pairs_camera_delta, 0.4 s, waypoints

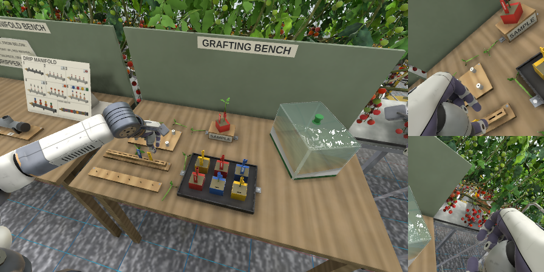R 491 12 443, 27 45 85, 63 -75 19, 16, tips 17 25 107, 17 69 108, 6 43 74, -10 40 66, -22 39 60. L -174 39 680, -3 74 67, -22 65 -72, 6, tips 15 -32 125, 15 -62 126, 7 -43 74, -10 -40 66, -21 -39 59. Base. Head 15 45. Camera 665, 0 -71 -71

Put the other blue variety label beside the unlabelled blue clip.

R: position x=+0 y=+0 z=+0 grip=+1 thumb thumb_x=+0 thumb_y=+0 thumb_z=+0 index index_x=+0 index_y=+0 index_z=+0 middle middle_x=+0 middle_y=+0 middle_z=+0 ring ring_x=+0 ring_y=+0 ring_z=+0 little little_x=+0 little_y=+0 little_z=+0 | L: position x=-90 y=-16 z=+51 rotation rx=+2.2 ry=+2.5 rz=+0.0 grip=-1 thumb thumb_x=+0 thumb_y=+0 thumb_z=+0 index index_x=+0 index_y=-1 index_z=+0 ring ring_x=+0 ring_y=+0 ring_z=+0 little little_x=+0 little_y=+0 little_z=+0 | base forward=+0 left=+0 turn_left=+0.0
